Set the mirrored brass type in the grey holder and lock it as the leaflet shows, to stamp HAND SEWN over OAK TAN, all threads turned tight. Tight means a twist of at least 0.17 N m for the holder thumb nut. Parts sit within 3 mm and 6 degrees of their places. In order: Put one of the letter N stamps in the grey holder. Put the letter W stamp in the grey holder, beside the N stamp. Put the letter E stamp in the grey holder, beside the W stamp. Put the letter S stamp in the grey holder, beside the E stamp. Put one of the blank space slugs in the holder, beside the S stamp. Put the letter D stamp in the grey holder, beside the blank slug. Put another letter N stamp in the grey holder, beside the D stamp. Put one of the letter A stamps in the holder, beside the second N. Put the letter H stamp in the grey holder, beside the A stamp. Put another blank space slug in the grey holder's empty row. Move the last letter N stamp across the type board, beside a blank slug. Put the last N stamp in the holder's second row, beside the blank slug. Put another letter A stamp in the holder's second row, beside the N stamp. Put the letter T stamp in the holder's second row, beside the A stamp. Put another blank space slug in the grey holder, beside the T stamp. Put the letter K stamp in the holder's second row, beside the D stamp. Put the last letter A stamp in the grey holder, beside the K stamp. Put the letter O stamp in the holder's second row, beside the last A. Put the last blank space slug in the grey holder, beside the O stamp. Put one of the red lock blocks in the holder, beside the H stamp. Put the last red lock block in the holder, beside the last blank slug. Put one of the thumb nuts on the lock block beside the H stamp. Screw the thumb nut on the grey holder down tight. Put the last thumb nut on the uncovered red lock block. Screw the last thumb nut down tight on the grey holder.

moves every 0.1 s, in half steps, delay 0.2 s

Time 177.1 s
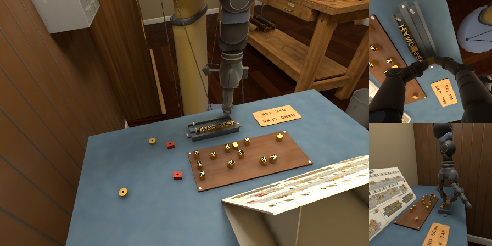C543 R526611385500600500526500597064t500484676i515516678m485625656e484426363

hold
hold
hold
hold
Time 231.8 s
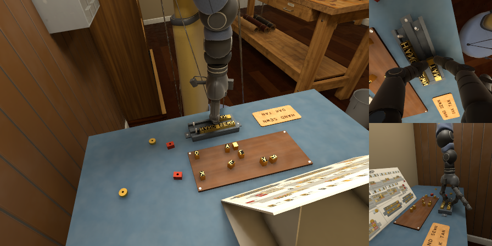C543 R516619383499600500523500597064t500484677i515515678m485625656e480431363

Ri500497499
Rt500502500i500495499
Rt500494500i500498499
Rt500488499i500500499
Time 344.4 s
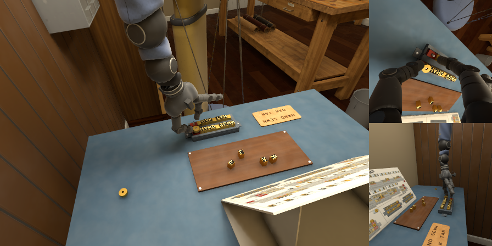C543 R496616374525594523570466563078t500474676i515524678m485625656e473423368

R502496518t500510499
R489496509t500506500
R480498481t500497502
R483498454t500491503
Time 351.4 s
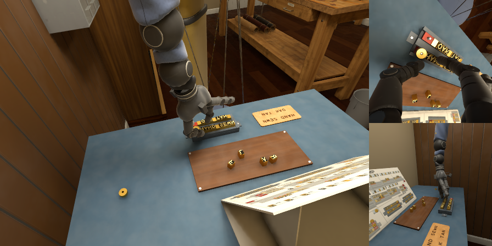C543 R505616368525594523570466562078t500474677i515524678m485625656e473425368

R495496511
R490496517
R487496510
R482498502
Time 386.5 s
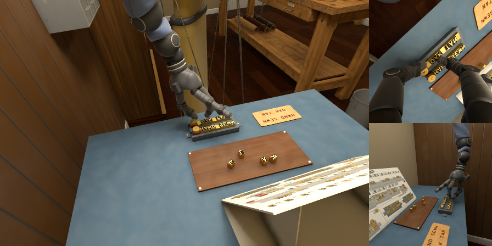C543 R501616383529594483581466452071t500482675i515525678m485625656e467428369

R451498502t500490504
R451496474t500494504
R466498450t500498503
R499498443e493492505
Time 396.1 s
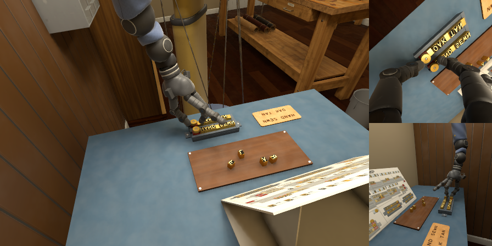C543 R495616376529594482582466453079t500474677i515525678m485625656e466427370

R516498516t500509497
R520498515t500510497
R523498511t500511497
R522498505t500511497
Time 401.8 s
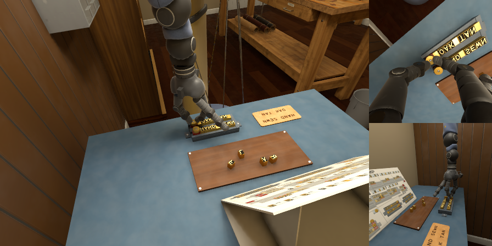C543 R494616378503600498588496452058t500489677i515514678m485625656e470422370

R503526504500510498500
hold
hold
R503526504498510498500
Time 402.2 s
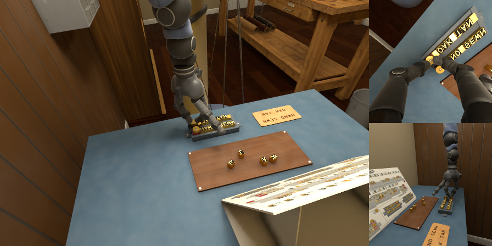C543 R494616378503600498580496441058t500489677i515514678m485625656e470422370

R501526506498522498500
R501524506498528498500
R501524506498526498500
R503524506498518498500
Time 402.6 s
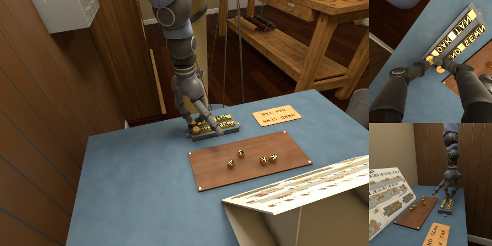C543 R494616378503600497576496435058t500489677i515514678m485625656e469422370

R503524504500510498500
hold
hold
R503524506498510498500e491532495
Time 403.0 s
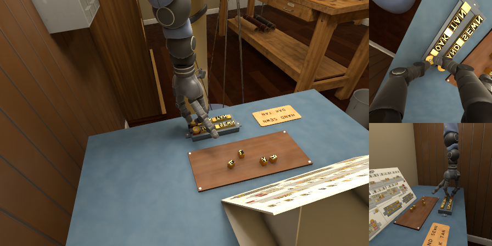C543 R493616378502600497567496426058t500489677i515514678m485625656e469422370

R503524506498518498500
R503524506498514498500
R505524507498508498500
hold
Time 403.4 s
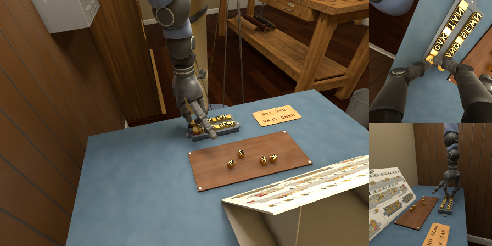C543 R493616378502600497562496421058t500489677i515514678m485625656e468422371

hold
R505512505500494498500
R505502505500488498500
R505502507498492500500
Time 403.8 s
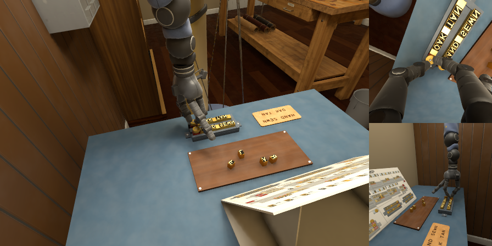C543 R493616378502600496560495420058t500489677i515514678m485625656e467422371

R503504508498498500500t500498497i500502502
Rt500494497
Rt500489497
Rt500492497
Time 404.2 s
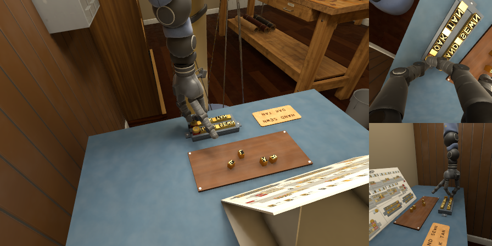C543 R494615378502600496564495424053t500487679i515500672m485625656e468421371

Rt500498499i500505502
R500498502t500505501i500507503
Rt500506502i500509503
R500498502t500505502i500510504
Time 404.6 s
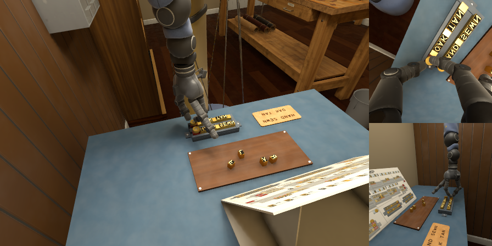C543 R494616378503600496564495423064t500479674i515506676m485625656e468422371

hold
hold
Rt500495500i500512502
Rt500489500i500510499
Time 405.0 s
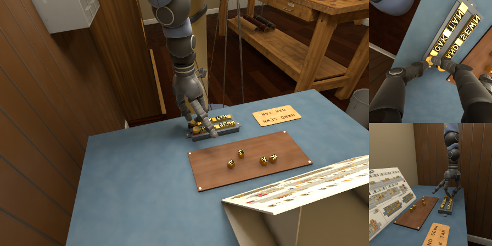C543 R494615379503600496564495423060t500485677i515511678m485625656e468422371

hold
Rt500493500i500509498
Ri500507500
Ri500504501
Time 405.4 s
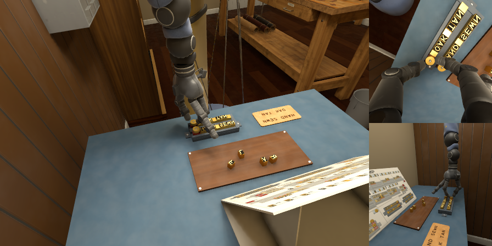C543 R494616378503600496564495423074t500476677i515520677m485625656e468422371

hold
hold
hold
R500484502
R500468502
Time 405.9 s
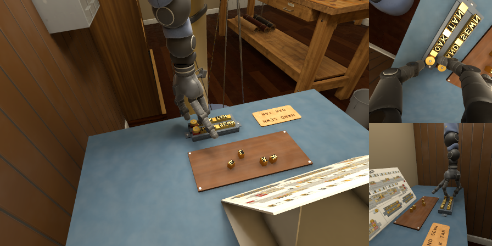C543 R494615378503600496564495423078t500474677i515525678m485625656e468422371

R500454502
R502444500500496500500
R517440494502478500500
R532442484502454502500
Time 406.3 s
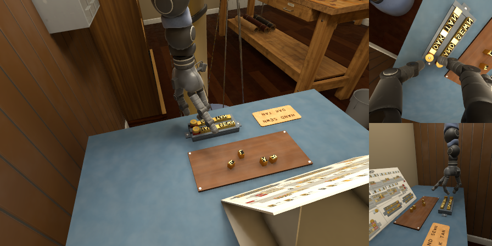C543 R494608378503600496564495424078t500474677i515525678m485625656e468416373

R551462474502432502500
R564486467502416504500
R567498466502414504500
R558500471502424504500
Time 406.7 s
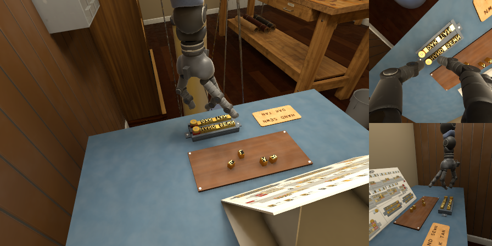C543 R503598374503600498589497455078t500474677i515525678m485625656e469406376

R547504477502438502500
R534510486500454502500
R519512492498474502500
R506512501
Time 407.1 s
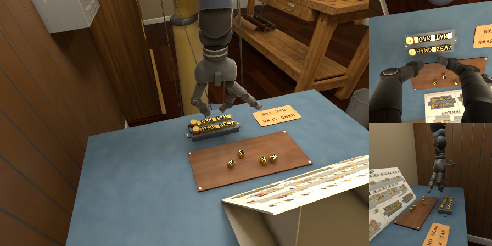C543 R514600367500600501600500507078t500474677i515525678m485625656e473410372

R500506502500498500500
hold
R500498502
R500498504
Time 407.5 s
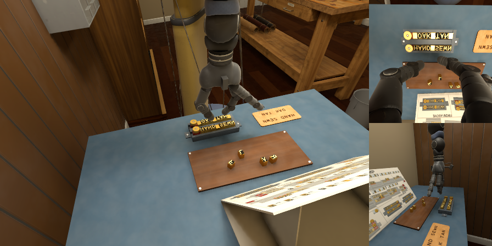C543 R516602366499600500599501515078t500474677i515525678m485625656e474414370

hold
hold
hold
hold
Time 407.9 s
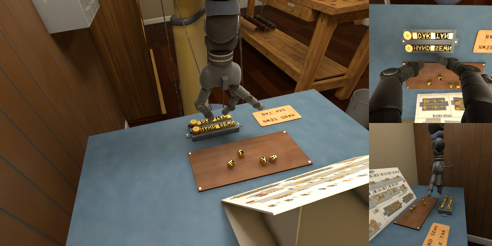C543 R516602367499600500599501515078t500474677i515525678m485625656e474414370

hold
hold
hold
hold
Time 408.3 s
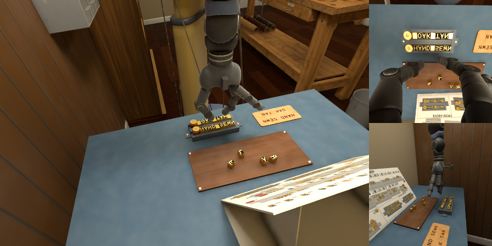C543 R516602367499600500599501515078t500474677i515525678m485625656e474414370

done
